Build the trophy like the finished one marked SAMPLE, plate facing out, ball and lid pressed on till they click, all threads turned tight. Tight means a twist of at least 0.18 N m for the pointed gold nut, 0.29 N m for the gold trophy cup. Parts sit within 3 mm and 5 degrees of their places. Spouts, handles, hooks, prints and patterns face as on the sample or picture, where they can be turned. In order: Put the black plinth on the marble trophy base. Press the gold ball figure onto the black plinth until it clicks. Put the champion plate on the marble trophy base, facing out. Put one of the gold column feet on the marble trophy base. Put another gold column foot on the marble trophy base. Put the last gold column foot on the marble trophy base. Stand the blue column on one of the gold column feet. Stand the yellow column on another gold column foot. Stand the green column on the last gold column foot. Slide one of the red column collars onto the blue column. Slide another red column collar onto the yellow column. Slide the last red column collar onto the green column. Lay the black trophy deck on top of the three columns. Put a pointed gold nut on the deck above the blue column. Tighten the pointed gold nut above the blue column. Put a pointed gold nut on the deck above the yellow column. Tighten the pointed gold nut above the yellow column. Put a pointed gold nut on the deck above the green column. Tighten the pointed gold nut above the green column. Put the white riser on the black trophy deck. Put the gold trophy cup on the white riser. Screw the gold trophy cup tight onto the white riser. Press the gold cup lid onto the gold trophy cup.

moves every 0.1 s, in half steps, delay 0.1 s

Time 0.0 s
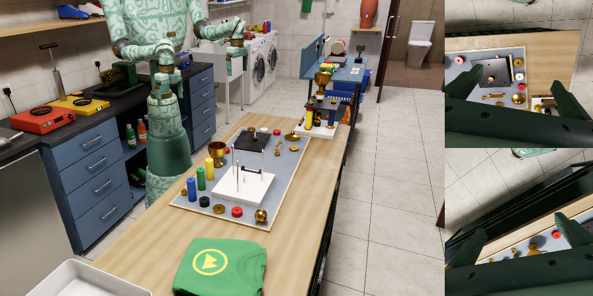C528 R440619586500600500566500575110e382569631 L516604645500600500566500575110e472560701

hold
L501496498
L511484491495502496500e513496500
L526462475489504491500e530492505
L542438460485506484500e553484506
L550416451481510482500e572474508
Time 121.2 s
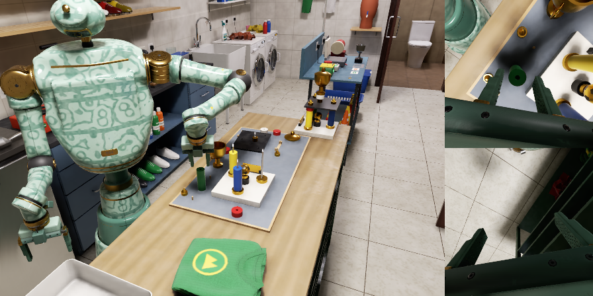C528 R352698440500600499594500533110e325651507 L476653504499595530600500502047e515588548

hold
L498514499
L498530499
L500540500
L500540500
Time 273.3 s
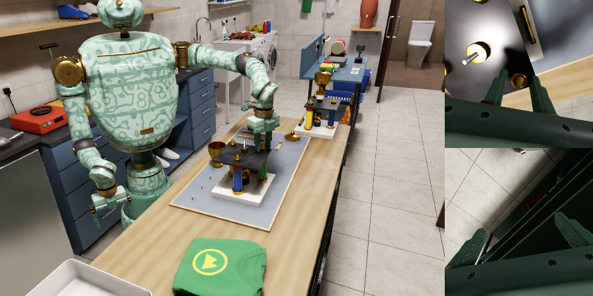C528 R394698480500600499586500551110e354651540 L534639506500600500573500568036e524577577

L500500500498388499500e500478500
L500500500500388500500
L499498502500388500500
L499498502500392500500
L500498500500412500500
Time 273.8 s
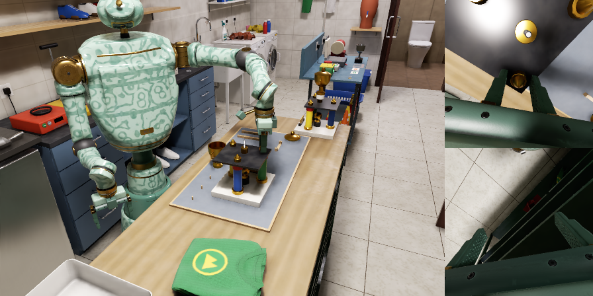C528 R394698480500600500586500551110e354651540 L533639506500600500490500599036e524573577

L500498500500444500476
L500498500498510499500
L499500502500574500500
L499500502500604500500
L499500502500610500500
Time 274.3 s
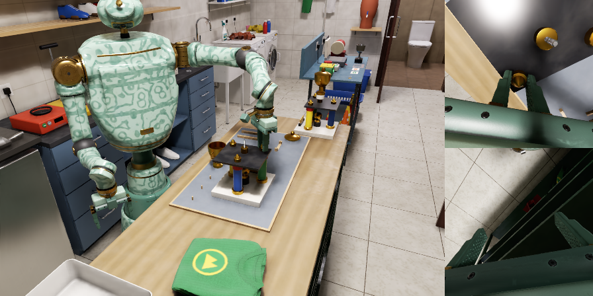C528 R394698480500600500586500551110e354651540 L534639506500600500472500596024e524572577

L499500502500610500500
L499500502500610500500e502510501
L499500502500610500500
L499500502500610500500
L499500502502612501500
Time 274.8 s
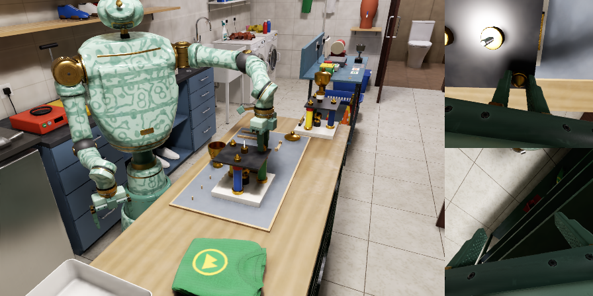C528 R394698480500600500586500551110e354651540 L534639506500600500573500568024e524577578

L499500502502610501500
L499500502500610500500
L499500502500610500500
L499500502500610500500
L499500502500610500500
